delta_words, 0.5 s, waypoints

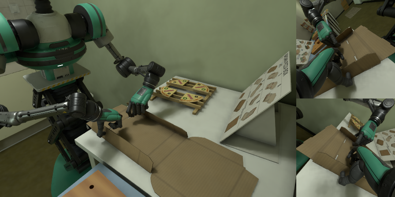R -170 494 595, 3 100 5, 67 -5 74, 32, tips 17 13 108, 16 78 107, 6 43 74, -10 40 66, -21 39 60. L -64 493 703, -4 100 -4, 67 5 74, 32, tips 17 -14 108, 16 -78 108, 6 -44 74, -10 -40 66, -21 -39 59. Base. Camera 1317, -2 50 86, 100 4 0

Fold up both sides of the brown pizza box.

R right 10 away 12 tipaway 8 tipright 8 close 6t498505497i500500500m500500500r500500500l500500500 L left 11 down 1 near 11 tipnear 8 tipleft 7 close 6t498495496i499499500m500500500r500500500l500500500 B500500500
